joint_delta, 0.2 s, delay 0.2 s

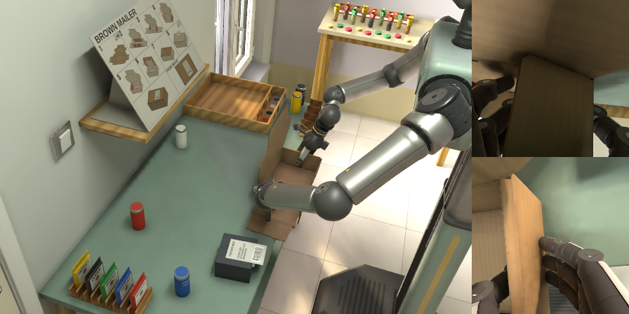R joints 21 38 -53 106 -54 -56 -155, 458 -132 826, 34 12 -93, -5 -99 -15, 5, tips 0 -26 144, 23 -5 144, 0 -3 145, -23 -2 145. L joints 48 43 -90 78 -22 23 -52, 510 78 833, 12 -81 -57, 99 16 -3, 48, tips 0 40 144, 23 -49 145, 0 -26 146, -23 -26 146. Torso joints 863. Base. Camera 241 1343 2023, 24 -74 -63, -94 -34 4

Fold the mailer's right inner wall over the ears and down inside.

R520403514446330361590495t500507499i500496498m500493497r500490495 L488500494497518485477485t500493499i500513501m500500500r500500500 T498 B500500500
